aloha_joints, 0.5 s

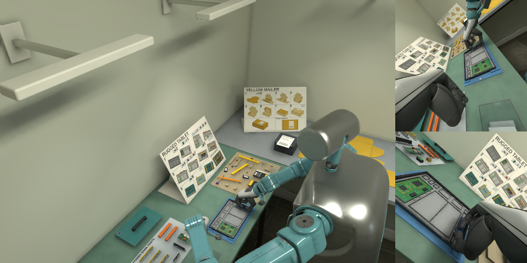R joints 39 27 -66 125 7 -96 72, 401 -66 10, -2 5 -100, 100 0 -2, 2, tips 18 34 107, 18 56 108, 6 45 63. L joints 77 64 -85 109 93 -46 -26, 459 219 70, 0 0 -100, -43 90 0, 0, tips 21 -44 80, 18 -47 124, 6 -43 74. Torso joints 292. Base. Camera 14 922 1145, 46 -70 -55, -84 -54 -2
[1.350, 1.114, -1.483, 1.908, 1.616, -0.799, -0.453, 0.00, 0.021, -0.044, 0.080, 0.018, -0.047, 0.124, 0.006, -0.043, 0.074, 0.687, 0.466, -1.155, 2.176, 0.123, -1.677, 1.253, 0.02, 0.018, 0.034, 0.107, 0.018, 0.056, 0.108, 0.006, 0.045, 0.063, 0.292, 0.000, 0.000, 0.000]

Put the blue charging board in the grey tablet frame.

[1.350, 1.114, -1.483, 1.908, 1.616, -0.799, -0.452, 0.00, 0.021, -0.044, 0.081, 0.018, -0.048, 0.125, 0.006, -0.043, 0.074, 0.669, 0.482, -1.143, 2.177, 0.124, -1.638, 1.268, 0.04, 0.018, 0.032, 0.107, 0.018, 0.059, 0.108, 0.006, 0.045, 0.063, 0.292, 0.000, 0.000, 0.000]
